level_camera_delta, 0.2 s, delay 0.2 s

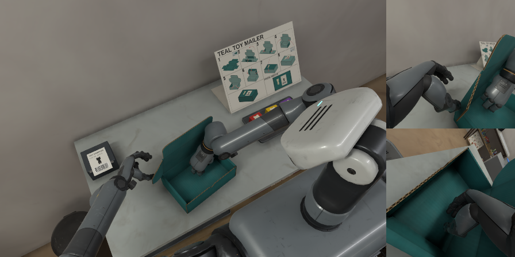R -24 1048 609, 9 93 35, -74 30 -60, 22, tips 16 27 123, 25 65 124, 6 66 125, -13 40 67. L -219 911 536, 62 70 35, 31 18 -93, 55, tips 16 -11 124, 27 -82 125, 6 -83 125, -13 -41 66. Base. Camera 1074, -5 79 61, 100 7 0

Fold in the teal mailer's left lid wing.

R507515501500500498512t500500500i502524502m500500500r500499500 L530510487499500499487t500493500i500508500m500508500r500500500 B500500500
